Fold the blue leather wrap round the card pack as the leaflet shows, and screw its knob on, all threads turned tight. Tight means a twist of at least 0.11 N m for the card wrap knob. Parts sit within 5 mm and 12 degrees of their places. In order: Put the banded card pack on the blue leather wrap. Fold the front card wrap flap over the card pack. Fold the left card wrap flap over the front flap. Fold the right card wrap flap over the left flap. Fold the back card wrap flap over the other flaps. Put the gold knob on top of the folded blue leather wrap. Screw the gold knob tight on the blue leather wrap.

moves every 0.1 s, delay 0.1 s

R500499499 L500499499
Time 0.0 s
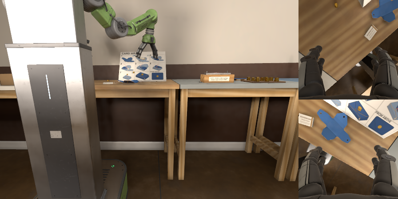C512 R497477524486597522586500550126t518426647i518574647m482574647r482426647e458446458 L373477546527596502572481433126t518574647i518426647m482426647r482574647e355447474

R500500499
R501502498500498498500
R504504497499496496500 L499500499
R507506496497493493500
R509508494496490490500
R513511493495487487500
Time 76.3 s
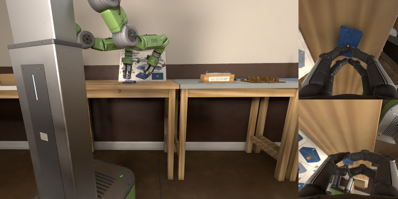C512 R497510515460585535472526407000t501500647i518511609m482511609r482489608e473461433 L458513530488599501498500400000t518506647i518492647m482493648r482506648e403455484

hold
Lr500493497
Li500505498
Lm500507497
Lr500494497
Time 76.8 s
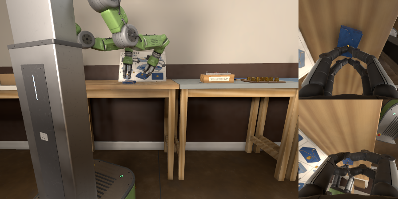C512 R497510515460585535472526407000t501500647i518511609m482511609r482489608e473461433 L458513530488599501498500400000t518505647i518492647m482494647r482506648e403455484

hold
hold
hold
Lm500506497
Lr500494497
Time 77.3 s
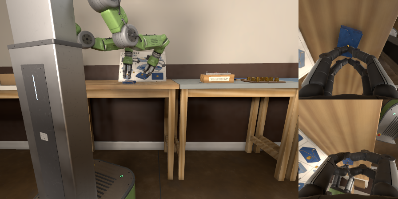C512 R497510515460585535472526407000t501500647i518511609m482511609r482489608e473461433 L458513530488599501498500400000t518505647i518492647m482494647r482506647e403455484

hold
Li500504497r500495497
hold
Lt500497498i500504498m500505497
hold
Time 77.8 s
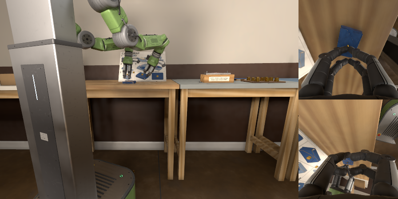C512 R497510515460585535472526407000t501500647i518511609m482511609r482489608e473461433 L458513530488599501498500400000t518505646i518492646m482494647r482506647e403455484

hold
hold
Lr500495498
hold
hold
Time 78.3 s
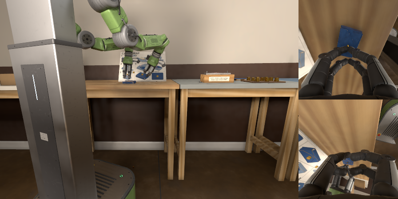C512 R497510515460585535472526407000t501500647i518511609m482511609r482489608e473461433 L458513530488599501498500400000t518505646i518492646m482494646r482506646e403455484

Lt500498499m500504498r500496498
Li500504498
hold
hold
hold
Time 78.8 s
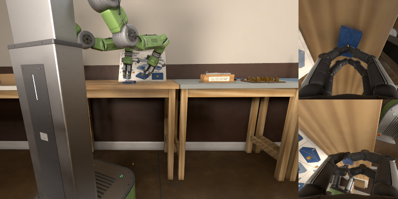C512 R497510515460585535472526407000t501500647i518511609m482511609r482489608e473461433 L458513530488599501498500400000t518505646i518492646m482494646r482506646e403455484

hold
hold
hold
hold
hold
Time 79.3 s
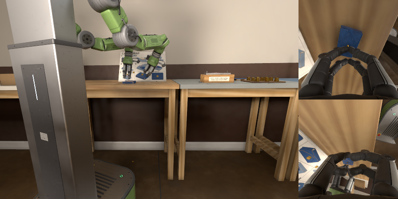C512 R497510515460585535472526407000t501500647i518511609m482511609r482489608e473461433 L458513530488599501498500400000t518505646i518492646m482494646r482506646e403455484

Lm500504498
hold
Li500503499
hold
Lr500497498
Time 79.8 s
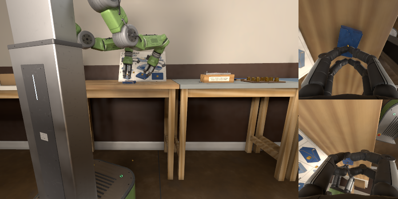C512 R497510515460585535472526407000t501500647i518511609m482511609r482489608e473461433 L458513530488599501498500400000t518505646i518492646m482493646r482506646e403455484

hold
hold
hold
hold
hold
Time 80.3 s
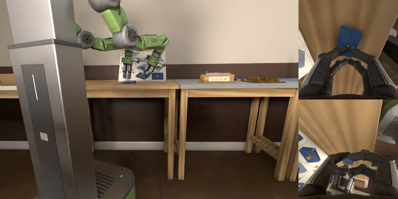C512 R497510515460585535472526407000t501500647i518511609m482511609r482489608e473461433 L458513530488599501498500400000t518505646i518492646m482494646r482507646e403455484

hold
hold
R505493493498501499500 L498487497t500501500i500500499m500499500r500500499
R512488485496502497500 L495477493500502500500t500517502i500485502m500483502r500517502
R522490473494504495500 L486479481499513499500t500533501i500469502m500466502r500534502
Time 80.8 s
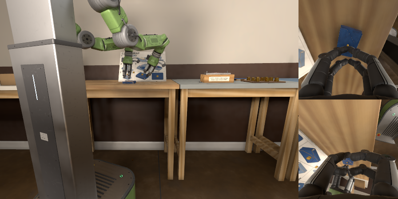C512 R498510514461585535472525407000t501500647i518511609m482511609r482489608e473461433 L458512530488599501498500400000t518506646i518492646m482493646r482507646e403455484

R530496462491506494500 L476488467497526498500t500534499i500467500m500464500r500536500
R535498457489507493500 L468495456496534498500i500477499r500524499
R536498456489506492500 L464498450496538498500t500509499m500489499
R537499457489506491500 L462499448496539498500m500497499r500503499e452511465
R537499457489507491500 L462499448496539498500i500499500
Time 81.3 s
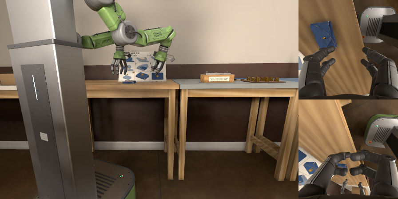C512 R514507494473593524465514408000t501500647i518511609m482511609r482489608e472459430 L445505512492600502453498412070t518543646i518457647m482456647r482544647e386458471

R537499456489508491500 L462500448496540498500m500501500r500499500
R537499457490507490500 L463500448497540498500t500499500
R537499457490507490500 L462500447497539498500
R536499458490507491500 L463500449498538498500
R530499465492506492500 L468500456498533498500i500501500m500501500r500499500
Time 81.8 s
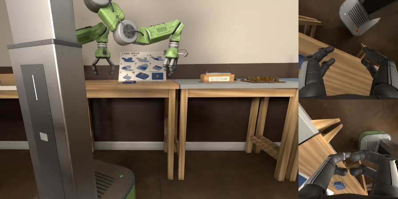C512 R534507471491599509454504411000t501500647i518511609m482511609r482489608e474459428 L425504485498600501406498466071t518543646i518456647m482456647r482544646e357460456

R522499474494505493500 L476500467499525499500
R512500486 L486500481499514500500
R504500496
R501500500499500499500 Le500505498
hold
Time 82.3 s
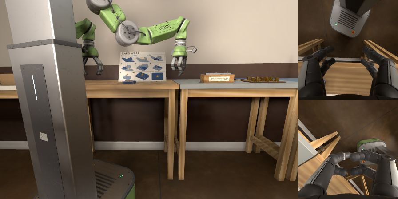C512 R544507459499600501448500415000t501500647i518511609m482511609r482489608e476460428 L414504471500600501400500503070t518543646i518457647m482457647r482543647e340456457

hold
B500499500
L499500500 B504492500
B511479500
B518465500
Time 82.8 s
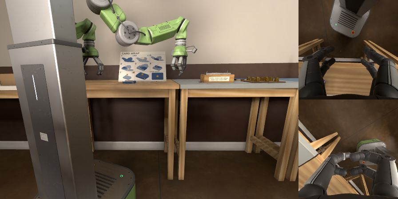C512 R545506459500600500448500415000t501500647i518511609m482511609r482489608e477460428 L415504471500600500400500502070t518543646i518457647m482457647r482543647e342457457

B523455500
B525452500
B523456500
B517465500
L492500499500500499500 B510479500
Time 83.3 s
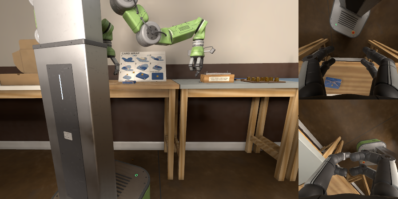C512 R572508460499600500447500415000t501500647i518511609m482511609r482489608e502460430 L442504473499600500400499503070t518543646i518457647m482457647r482543647e366457458

hold
hold
L496500500
hold
hold
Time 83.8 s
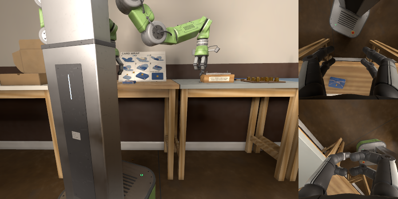C512 R574506460501600500448500415000t501500647i518511609m482511609r482489608e507460430 L444504473500600500400500502070t518543646i518457647m482457647r482543647e371457458

hold
R502501499
hold
hold
hold
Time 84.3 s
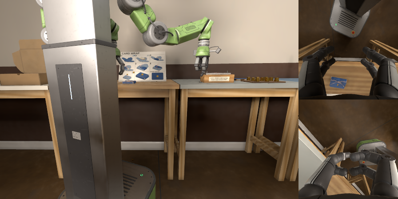C512 R576507460500600500448500415000t501500647i518511609m482511609r482489608e507460430 L447504473500600500400500503070t518543646i518457647m482457647r482543647e372457458

hold
R500502500 L500502500
R501506500e500506500 L501506500e500506500
R500509500e500510500 L501509500e501511500
R499512499e500513500 L499512499e500513500
